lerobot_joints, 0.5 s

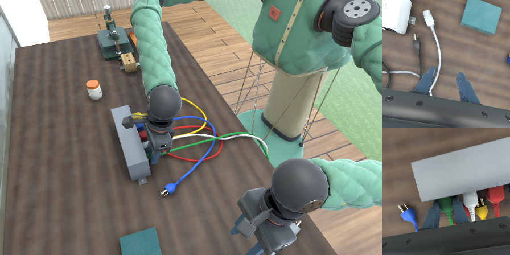R joints 96 2 -101 74 84 -79 84, 868 218 50, 24 -5 -97, -19 -98 0, 25. L joints 62 67 -47 94 76 -87 10, 830 579 128, 33 -7 -94, -19 -98 0, 46. Torso joints 550. Camera 1037 682 712, -37 -56 -74, -84 54 1
{"right_j1.pos": 96.1, "right_j2.pos": 2.5, "right_j3.pos": -101.3, "right_j4.pos": 74.0, "right_j5.pos": 84.4, "right_j6.pos": -79.1, "right_j7.pos": 83.7, "right_grip.pos": 23, "left_j1.pos": 62.2, "left_j2.pos": 66.5, "left_j3.pos": -47.4, "left_j4.pos": 93.5, "left_j5.pos": 76.1, "left_j6.pos": -87.5, "left_j7.pos": 10.1, "left_grip.pos": 42, "t1.pos": 550.3}

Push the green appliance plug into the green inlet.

{"right_j1.pos": 96.0, "right_j2.pos": 2.6, "right_j3.pos": -101.4, "right_j4.pos": 74.2, "right_j5.pos": 83.6, "right_j6.pos": -78.8, "right_j7.pos": 84.0, "right_grip.pos": 32, "left_j1.pos": 62.2, "left_j2.pos": 66.5, "left_j3.pos": -47.4, "left_j4.pos": 93.5, "left_j5.pos": 76.1, "left_j6.pos": -87.5, "left_j7.pos": 10.1, "left_grip.pos": 42, "t1.pos": 550.3}
